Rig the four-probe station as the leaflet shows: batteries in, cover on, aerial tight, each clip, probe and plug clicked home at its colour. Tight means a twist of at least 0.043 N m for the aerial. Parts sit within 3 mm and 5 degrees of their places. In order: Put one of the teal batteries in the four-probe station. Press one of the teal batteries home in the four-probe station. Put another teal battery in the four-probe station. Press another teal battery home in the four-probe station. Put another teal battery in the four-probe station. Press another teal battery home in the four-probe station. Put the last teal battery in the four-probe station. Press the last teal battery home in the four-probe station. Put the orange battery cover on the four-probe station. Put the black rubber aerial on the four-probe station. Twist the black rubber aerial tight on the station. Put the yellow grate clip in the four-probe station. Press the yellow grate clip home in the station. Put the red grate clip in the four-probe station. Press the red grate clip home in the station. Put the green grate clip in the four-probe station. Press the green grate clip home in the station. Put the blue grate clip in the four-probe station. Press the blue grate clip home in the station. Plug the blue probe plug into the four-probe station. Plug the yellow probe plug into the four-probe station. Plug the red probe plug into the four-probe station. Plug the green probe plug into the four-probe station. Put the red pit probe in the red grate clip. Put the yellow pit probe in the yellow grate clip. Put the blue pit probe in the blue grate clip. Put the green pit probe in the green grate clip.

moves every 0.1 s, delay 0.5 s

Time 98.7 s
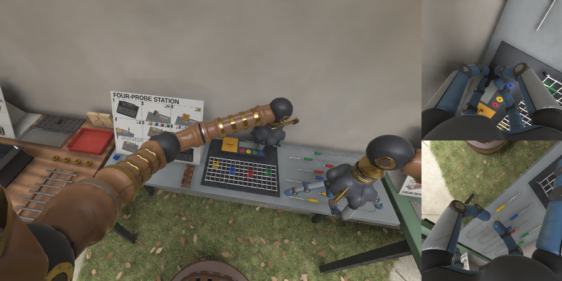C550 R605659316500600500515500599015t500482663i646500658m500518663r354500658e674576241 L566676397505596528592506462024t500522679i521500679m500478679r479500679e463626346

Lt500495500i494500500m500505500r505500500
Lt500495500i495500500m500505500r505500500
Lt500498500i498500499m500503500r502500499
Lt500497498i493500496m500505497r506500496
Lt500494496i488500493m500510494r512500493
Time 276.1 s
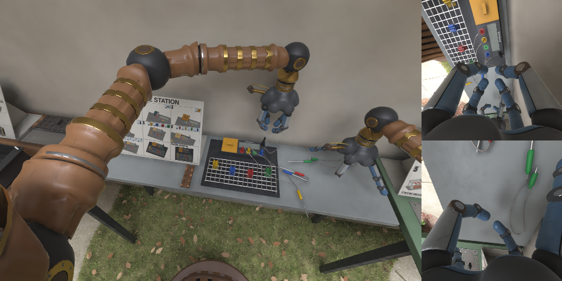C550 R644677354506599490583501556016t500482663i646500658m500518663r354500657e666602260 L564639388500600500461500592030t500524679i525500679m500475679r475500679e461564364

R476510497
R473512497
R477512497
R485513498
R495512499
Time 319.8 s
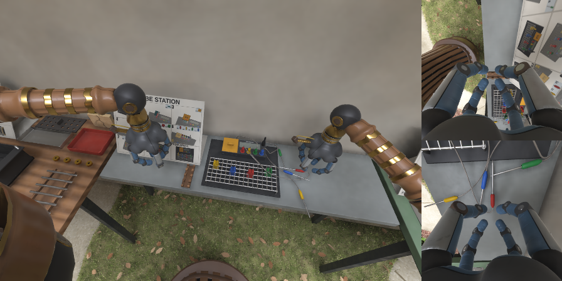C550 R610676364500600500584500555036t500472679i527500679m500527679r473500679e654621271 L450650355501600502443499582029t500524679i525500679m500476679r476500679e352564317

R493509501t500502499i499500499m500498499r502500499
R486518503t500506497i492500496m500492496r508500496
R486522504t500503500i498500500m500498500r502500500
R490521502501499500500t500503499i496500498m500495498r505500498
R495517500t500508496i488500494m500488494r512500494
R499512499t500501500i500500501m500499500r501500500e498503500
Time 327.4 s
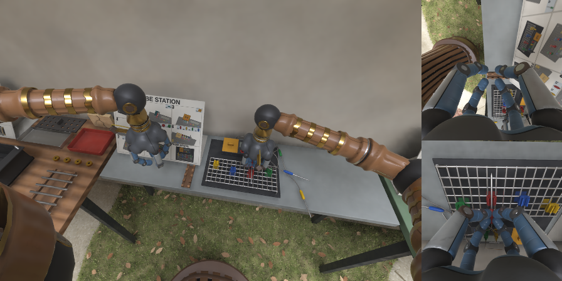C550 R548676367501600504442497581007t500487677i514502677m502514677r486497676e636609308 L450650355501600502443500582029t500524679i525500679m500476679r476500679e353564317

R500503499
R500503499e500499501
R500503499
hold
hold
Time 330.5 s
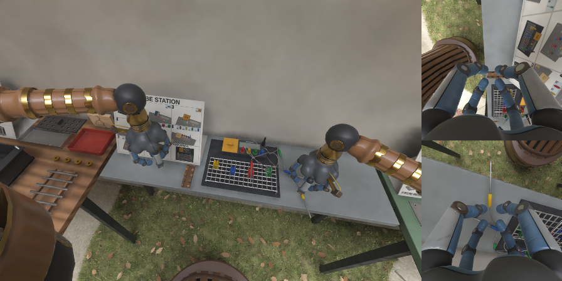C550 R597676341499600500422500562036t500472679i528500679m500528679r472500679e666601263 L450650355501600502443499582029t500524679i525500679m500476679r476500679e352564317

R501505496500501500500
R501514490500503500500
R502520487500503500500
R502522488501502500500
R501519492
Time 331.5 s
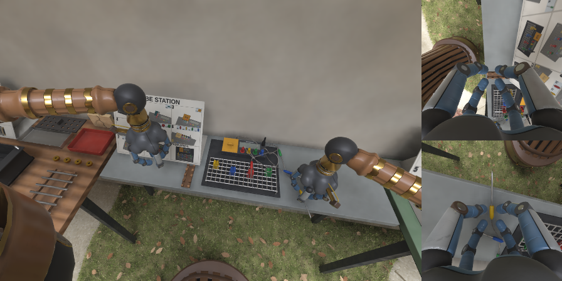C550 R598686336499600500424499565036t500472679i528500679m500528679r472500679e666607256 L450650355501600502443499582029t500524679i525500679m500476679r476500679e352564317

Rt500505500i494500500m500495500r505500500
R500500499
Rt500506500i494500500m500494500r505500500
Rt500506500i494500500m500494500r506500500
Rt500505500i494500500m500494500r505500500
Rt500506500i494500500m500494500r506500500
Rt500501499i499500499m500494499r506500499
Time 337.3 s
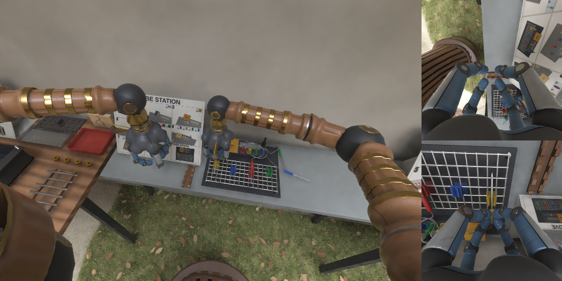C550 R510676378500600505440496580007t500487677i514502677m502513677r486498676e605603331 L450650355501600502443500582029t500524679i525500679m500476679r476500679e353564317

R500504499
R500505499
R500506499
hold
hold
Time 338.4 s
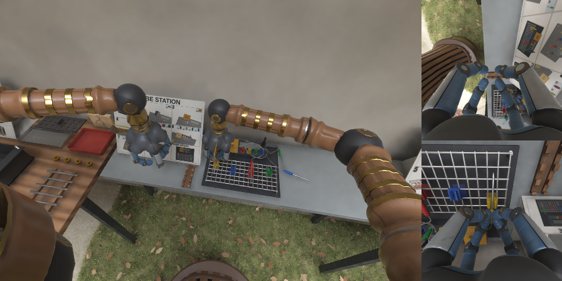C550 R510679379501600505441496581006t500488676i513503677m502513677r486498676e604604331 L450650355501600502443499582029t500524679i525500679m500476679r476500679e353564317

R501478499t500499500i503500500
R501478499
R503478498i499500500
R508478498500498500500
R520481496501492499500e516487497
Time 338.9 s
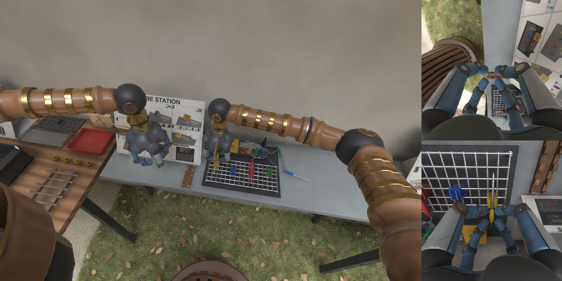C550 R511676378501600505441496581035t500472679i527500679m500526679r473500679e605602331 L450650355501600502443500582029t500524679i525500679m500476679r476500679e353564317

R534485493501485499500e530486490
R549490490502479498500e543488481
R559495488502474498500e549489474
R563498488501473497500e550489469
R564500488501473497500e548487466
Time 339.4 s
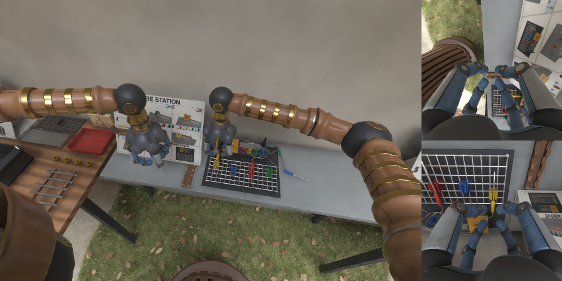C550 R513665378501600506439496579036t500472679i528500679m500528679r472500679e610596331 L450650355501600502443500582029t500524679i525500679m500476679r476500679e353564317

R563500488502473496500e546487463
R563500488502474496500e544486460
R563501488501474496500e541484458
R562504489501473496500
R554517490502473495500
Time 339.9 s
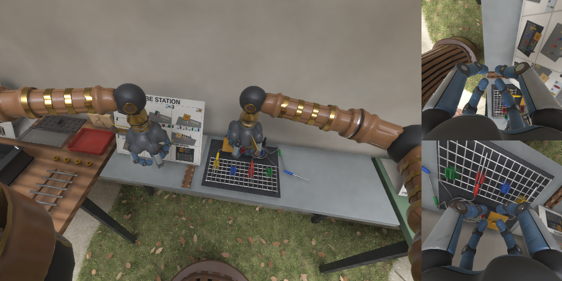C550 R542661373501599510411496545036t500472679i528500679m500528679r472500679e636589316 L450650355501600502443500582029t500524679i525500679m500476679r476500679e353564317

R544529491502475495500
R530530493501481496500
R519523496501487497500
R509512498e501501497
Re500497501
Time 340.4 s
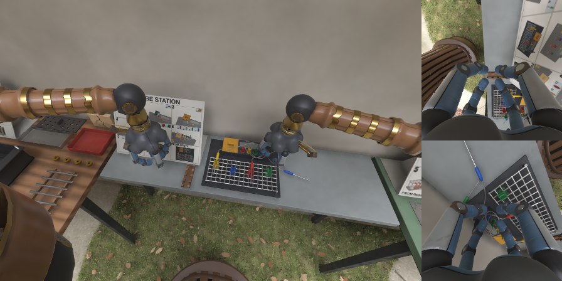C550 R576663368502599515400502495036t500472679i528500679m500528679r472500679e658583292 L450650355501600502443500582029t500524679i525500679m500476679r476500679e352564317

R500499499500500500500
hold
hold
R505510495500497499500t500503500i497500500m500497500r503500500
R509519491500495498500t500502499i497500499m500496499r503500499
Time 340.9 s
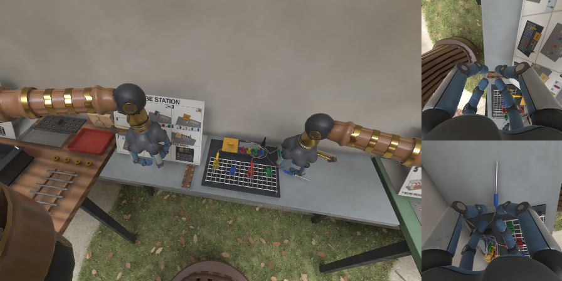C550 R588675365502598517405508469036t500472679i528500679m500528679r472500679e662584285 L450650355501600502443499582029t500524679i525500679m500476679r476500679e352564317

R509522491500496499500t500506497i490500496m500490496r510500496
R507521493500497500500t500501500i499500500m500499500r501500500
R504517496t500505498i493500497m500493497r507500497
R501513498t500508496i489500494m500489494r511500494
R500506499t500499501i501500501m500501501r499500501
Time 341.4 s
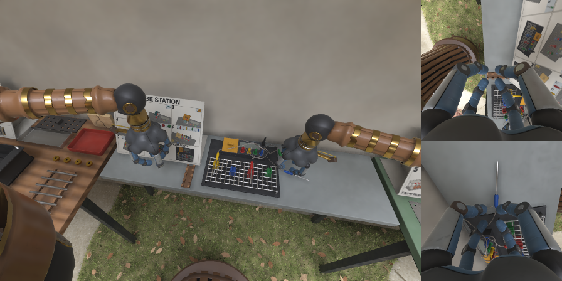C550 R589679364503599517406509466034t500473679i526500679m500527679r473500679e663585283 L450650355501600502443500582029t500524679i525500679m500476679r476500679e353564317

Rt500501500i498500499m500498499r502500499
Rt500503499i494500497m499493497r507501497
Rt500497502i506500503m499506503r495500503
hold
Rt500494504i510500505m499510505r491501505
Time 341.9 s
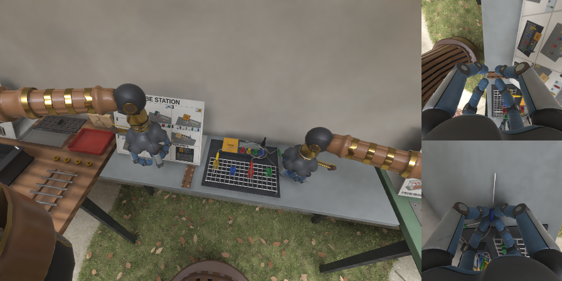C550 R592688362503599517408509463015t500481675i516500674m501516674r483499674e662590281 L450650355501600502443499582029t500524679i525500679m500476679r476500679e352564317

Rt500498501r496500501
Ri506500503r499500500
Ri506500503m500505502
Ri507499503m500506502
Rt500503500i502500502m500500501r502500500
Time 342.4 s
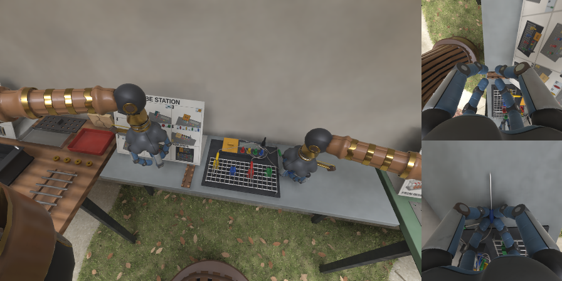C550 R592688362503599517408509463024t500477678i520500677m500521677r478500678e663590281 L450650355501600502443499582029t500524679i525500679m500476679r476500679e352564317

Rt500505500i498500502m500497501r505500500
Rt500505500i498500501
Rt500505500i497500501m501495500r505500500
Rt500505500i496500500m501495500r505500500
Rt500500499i496500501m501495500r505500500
Rt500499500i502500501m501500500r505500500
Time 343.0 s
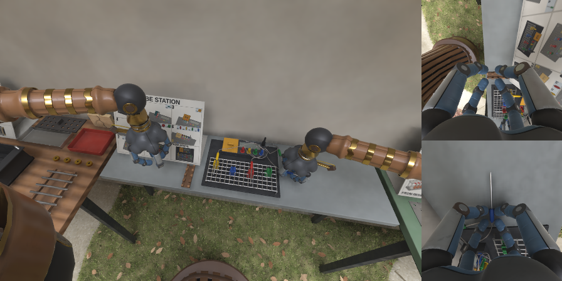C550 R592688362503599517408509463026t500477679i521500678m500522678r476500679e663589281 L450650355501600502443499582029t500524679i525500679m500476679r476500679e353564317

Rt500503499i499500499m500498499r502500499
Rt500507498i495500497m500494497r506500496
Rt500508497i493500496m499493496r507501495
Rt500506497
Ri495498497r503502498
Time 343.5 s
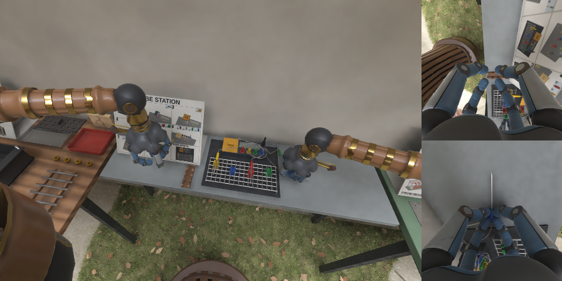C550 R592688362503599517408509463015t500482679i516500679m500517679r483500680e663589281 L450650355501600502443499582029t500524679i525500679m500476679r476500679e353564317

Ri494497497m498493496r504502498
Rt500505497i493497496m498492496r505502497
Rt500506497i492496496m497491496r506503497
Rt500507496i491496495m497490494r507503496
hold
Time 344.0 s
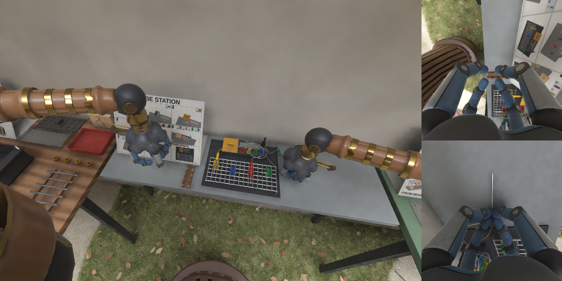C550 R592688362503599517408509463010t500485678i515502677m501515678r486499677e663590281 L450650355501600502443499582029t500524679i525500679m500476679r476500679e353564317

hold
R499491499
R498481500500501500500i491495496m497490495r507504497
R494474502500506501500t501505498i492495496m497492496r505505498
R488471505500512502500t501504498i494495497m496493497r503505498
R480464508500520503500t501504498i493494496m496493496r504505498e491492520
R474459510499526504500i492494495m496491495r505505497
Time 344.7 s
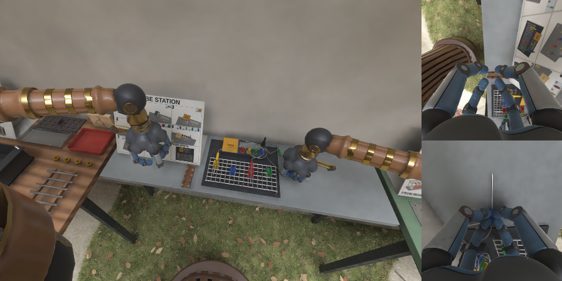C550 R592687362503599517408509463010t500485678i515501677m501515678r486499677e663589281 L450650355501600502443499582029t500524679i525500679m500476679r476500679e353564317

R468460512499529505500t501505497i491494494m496490494r507506496
R463466512499530505500t501506497i490494494
R456479511498529505500t501506497e472504539
R449492510498529504500t501506497
R447499512499529504500t501505497
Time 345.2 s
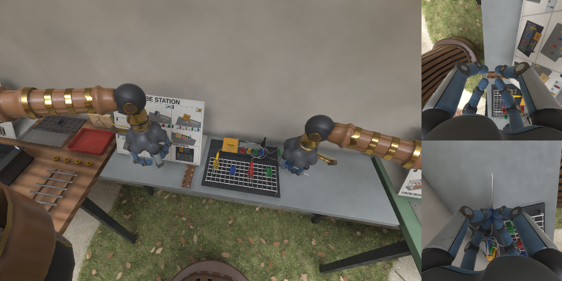C550 R585671365503599516401506485009t500486678i515501678m501515678r486499677e660584288 L450650355501600502443499582029t500524679i525500679m500476679r476500679e352564317

R449500515499529504500
R455500523499529504500e458512536
R459501528500528503500e459508533
R462508513500521502500t501505497i490493494m495489494r507507496e466513523
R465515492500514502500t500506497i491499495m499490494r509501495e475517513
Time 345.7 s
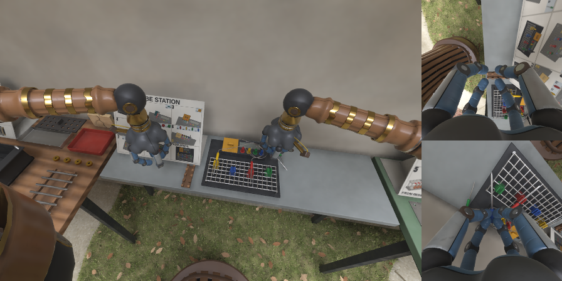C550 R561659371503599512409498540009t500486678i515501677m501515678r486499677e645588308 L450650355501600502443499582029t500524679i525500679m500476679r476500679e353564317

R472519476501507501500e486517504
R479519471e493517499
R487517478501500501500e496515497
R493517487t500504498i492498496m498492496r507502496e497511498
R498516494t500502499i494498497m498494497r505502497
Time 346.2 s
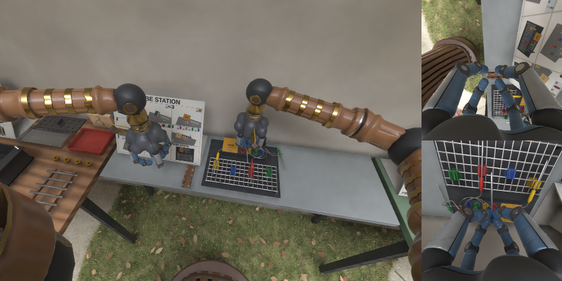C550 R538662380502600508438495578009t500486677i515501677m501515678r486499677e626595322 L450650355501600501443500582029t500524679i525500679m500476679r476500679e353564316

R500516497
R501509499
hold
hold
hold
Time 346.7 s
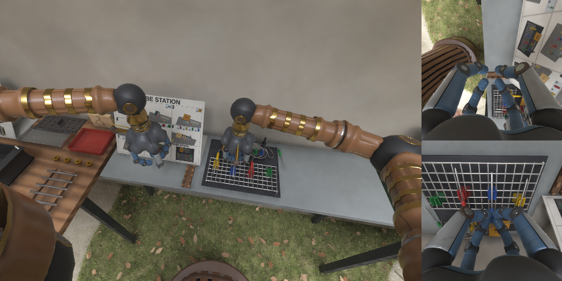C550 R529672371502600509441494581007t500487677i515501678m502514677r487498677e623602322 L450650355501600502443499582029t500524679i525500679m500476679r476500679e353564317

hold
R501502499t500505497i490499495m498490495r509502495
R502505499500501500500t500507496i488499493m498488493r511502494
R501506498
R501505498
R501505499
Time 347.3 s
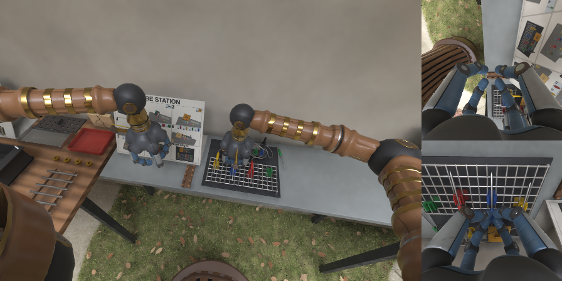C550 R529675370502600509441494581007t500487677i515501678m502514677r486498677e623604321 L450650355501600502443500582029t500524679i525500679m500476679r476500679e353564317

R501505499
R500504499
R501503499501501500500t500507496i487498492m498486492r513502492
R501503499t500508495i485498491m497484490r514502491
R501503499t500509495i483497490m497482489r516502490
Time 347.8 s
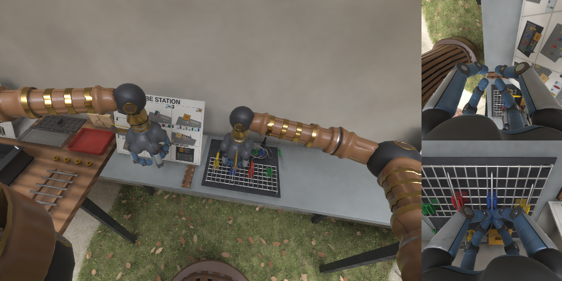C550 R529678370502600509442494581007t500488677i514502677m502514678r487498677e623605320 L450650355501600502443500582029t500524679i525500679m500476679r476500679e353564317

hold
hold
R500504499501500500500
R500505498502500500500
R500505498503500500500
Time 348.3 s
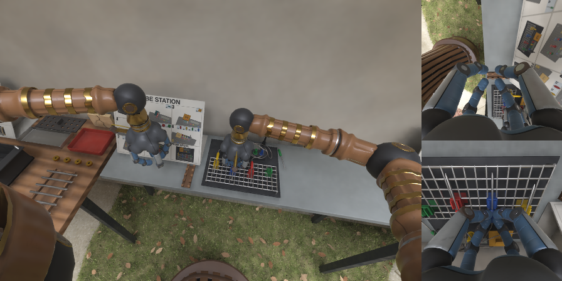C550 R529679370502600509442493581006t500489676i514503677m503514678r487498677e623606320 L450650355501600502443499582029t500524679i525500679m500476679r476500679e353564317

R500506498
R500506498502500500500
hold
hold
R500503499i484497490m497482489
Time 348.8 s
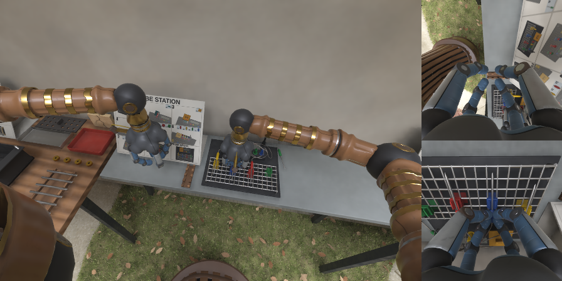C550 R529680371502599511442492581006t500489676i514503677m503514678r487498677e623606320 L450650355501600502443499582029t500524679i525500679m500476679r476500679e353564317

R501500499t500503498i491497494m497489493r509502494
R501499499t500492501i504497499m497503498r496502499
R501498499t500484503i513497502m497512501r486502502
R501491498t500483504i515497503m497514502r484502503
R501483498t500487503m499512503e499488505
R501478499t500496501i505500501m500505501r495500501
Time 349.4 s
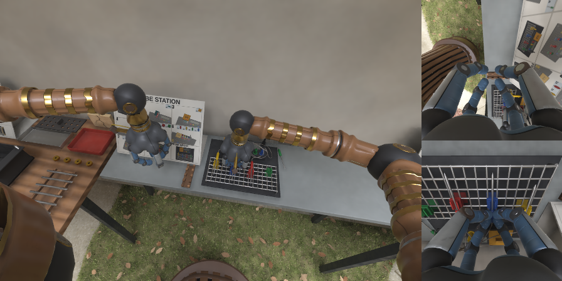C550 R529679370502599512442491581006t500489676i514503677m503514678r487498677e623606320 L450650355501600502443500582029t500524679i525500679m500476679r476500679e353564317

R501477499500500500500t500501500i501500500
R503477500
R506477501
R514475504499498500500
R525473507499497500500
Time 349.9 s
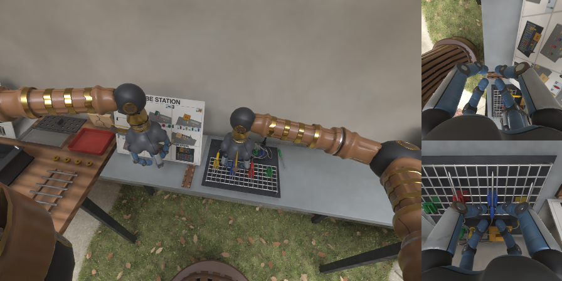C550 R529674370502599513442490581038t500470679i528500679m500528679r472500679e624603320 L450650355501600502443499582029t500524679i525500679m500476679r476500679e353564317

R540478513499496500500e523482489
R553486518498495499500e529482483
R560493521498495499500
R561498522498495500500
R561504521498494500500e522495480
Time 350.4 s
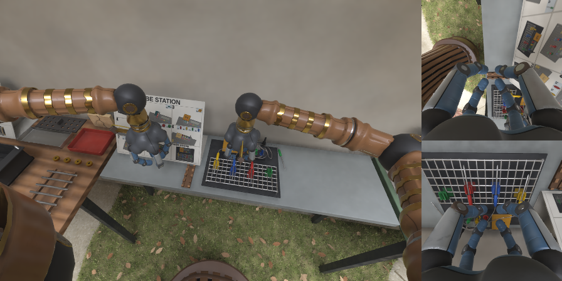C550 R536660372502599512440491580035t500473679i528500679m500528679r472500679e629596320 L450650355501600502443500582029t500524679i525500679m500476679r476500679e353564317

R558510520498494500500e517497483
R548525516499495499500e510506487
R536538512499495499500e503515491
R524536508e500516494
R515526505500498499500e499510497
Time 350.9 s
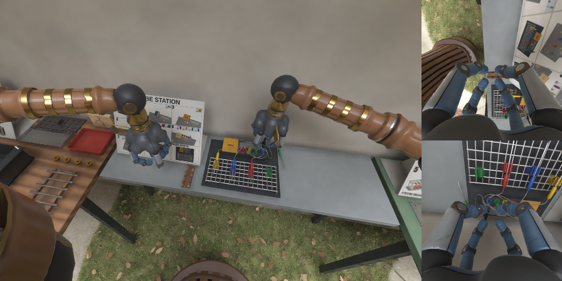C550 R566657384501600508432495573035t500473679i528500679m500528679r472500679e644590308 L450650355501600502443500582029t500524679i525500679m500476679r476500679e353564317

R507514501
hold
R500499499501500500500
hold
R500501499t500503500i497500500m500497500r503500500
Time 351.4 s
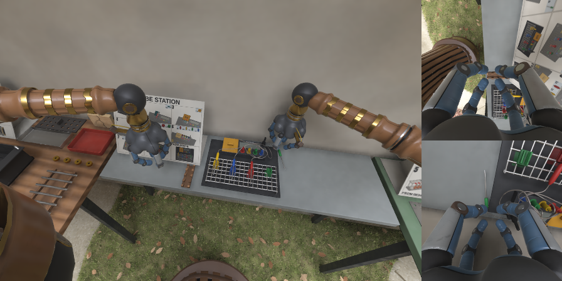C550 R584673391501600506427497568035t500473679i528500679m500528679r472500679e646595303 L450650355501600502443499582029t500524679i525500679m500476679r476500679e352564316

R504510498500501500500t500503499i497500499m500497499r504500499
R508519498t500507497i490500496m500490496r510500496
R508521498500501500500t500501499i499500499m500499499r502500499
R504520498t500505498i494500497m500494497r506500497
R502515498t500498501i503500502m500503502r497500502
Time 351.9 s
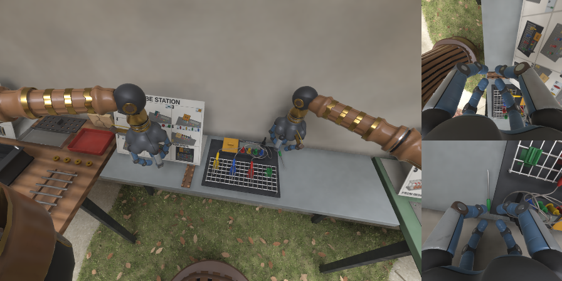C550 R585675391501600506426497567035t500473679i528500679m500527679r472500679e647596303 L450650355501600502443499582029t500524679i525500679m500476679r476500679e353564317

R501510499t500501500i498500500m500498500r502500500
R503506499t500504498i493500497m500492497r508500497
R505503498t500498501i502500501m500502501r498500501
R507500498
R508500498m500507503r493500503
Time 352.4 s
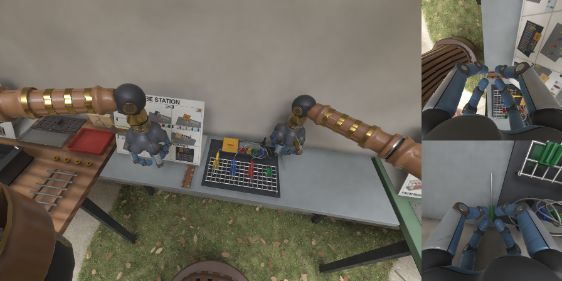C550 R588684390501600505427497568023t500479677i522500676m500521676r479500676e646601301 L450650355501600502443499582029t500524679i525500679m500476679r476500679e352564317

R507500498e502498498
R507501498i501500501e502497499
R507502498
R506503498i501499501
hold
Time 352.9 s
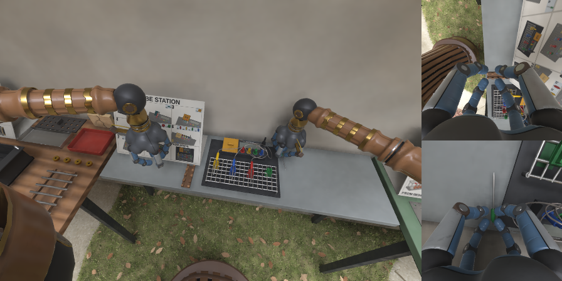C550 R591687390501600506427497568027t500476678i523500678m500523678r477500678e647603299 L450650355501600502443499582029t500524679i525500679m500476679r476500679e353564317

R502500499
hold
hold
R500500499
Rt500502500i498499500m500498500r502500500
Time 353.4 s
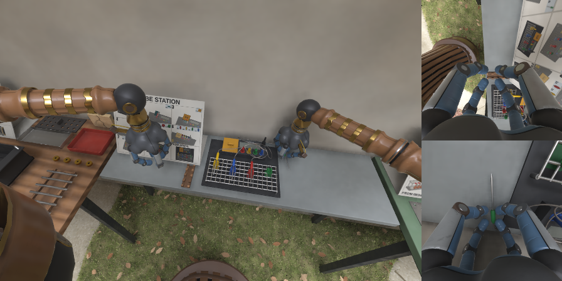C550 R593688390501600506427497568029t500476679i524501679m500524679r476500679e648602298 L450650355501600502443499582029t500524679i525500679m500476679r476500679e353564317

R499500500499500501500t500504500i496499500m500496500r504500500
R499499500497500501500t500504500i496499500
Rt500504500i495500500m500495500r505500500
Rt500504500i495500500m500495500r505500500
Rt500504500i495500500m500495500r505500500
Rt500499500i500500499m499500500r505500500
Rt500501499i497500499m499497499r502500499
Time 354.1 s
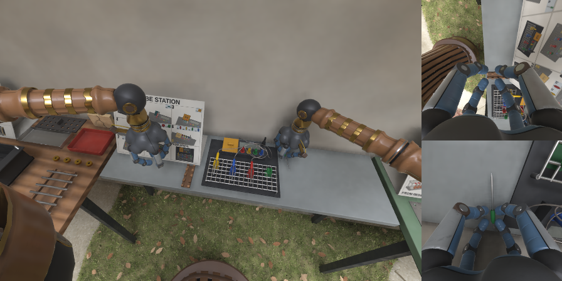C550 R593688390500600504427497569024t500479679i522500679m500522679r478500679e647602299 L450650355501600502443499582029t500524679i525500679m500476679r476500679e353564317

Rt500505497i493500496m499493496r506500496
Ri491500496m499491495r507500495
Rm499493496
R500500499i495498498r504501498
Rt500504498i496498498m499495497r505502497
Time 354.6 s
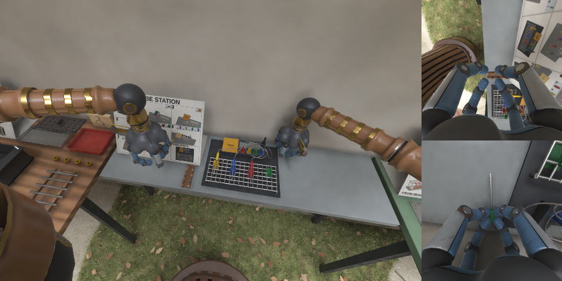C550 R593688390500600503427498568018t500481679i519500679m501519679r483500680e647602299 L450650355501600502443499582029t500524679i525500679m500476679r476500679e353564317

Rt500505498i495498497m499493497r506502497
Rt500506497i493497496m499492496r508503496
Ri492497496m498491496
hold
Rr508503495
R500498499
R500491497
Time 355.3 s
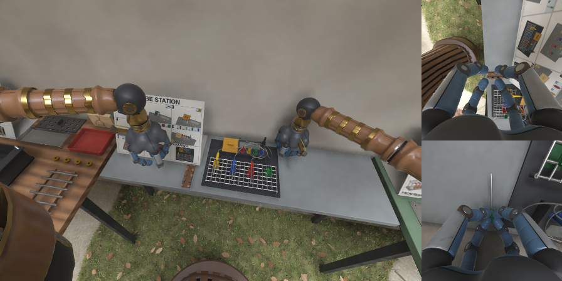C550 R593688390500600503427498568011t500485677i514501677m501515677r486499677e647602299 L450650355501600502443499582029t500524679i525500679m500476679r476500679e353564317

R499482495
R498476493i491496495m496492495r508504496
R496472490e505487500
R491465483e507483499
R483461477500502500500e507484498
R471469474502509500500i491499495m499491495r509501495e503493499
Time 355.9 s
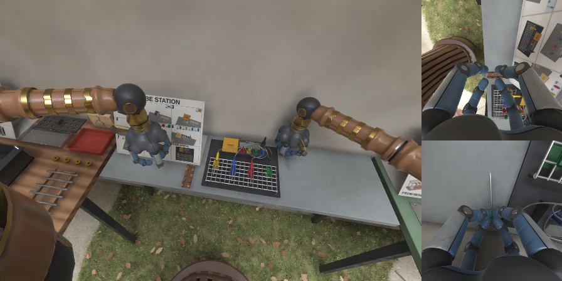C550 R593685389500600503427498568009t500486677i514501678m502514678r486499677e648600299 L450650355501600501443500582029t500524679i525500679m500476679r476500679e352564316

R460482473503515500500
R459497472503513501500
R464508474502508501500
R477515481500504500500
R488517489
